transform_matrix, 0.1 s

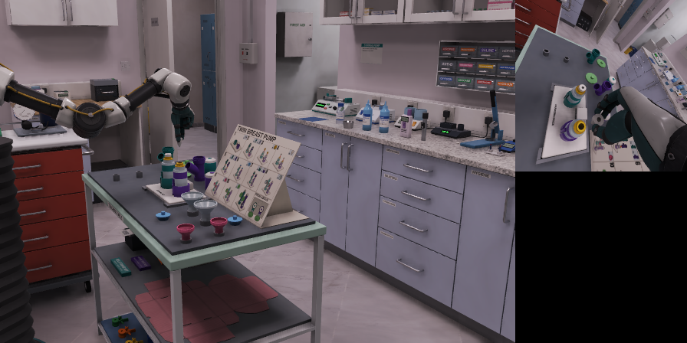R 553 -493 248, -1 0 -100, 86 52 -1, 17, tips 15 30 124, 24 63 125, 6 62 125, -10 43 56, -22 42 51. Base. Camera -926 -1654 613, 84 47 -26, 49 -87 0
matrix: -0.518 0.856 -0.007 0.553 0.856 0.518 0.001 -0.493 0.005 -0.005 -1.000 0.248; gripper: 0.017; thumb: 0.015 0.030 0.124; index: 0.024 0.063 0.125; middle: 0.006 0.062 0.125; ring: -0.010 0.043 0.056; little: -0.022 0.042 0.051
base: 0.000 0.000 0.000

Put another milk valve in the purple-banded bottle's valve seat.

matrix: -0.518 0.855 -0.007 0.554 0.855 0.518 0.000 -0.492 0.004 -0.006 -1.000 0.248; gripper: 0.003; thumb: 0.015 0.041 0.121; index: 0.023 0.056 0.123; middle: 0.006 0.058 0.124; ring: -0.010 0.042 0.056; little: -0.021 0.041 0.052
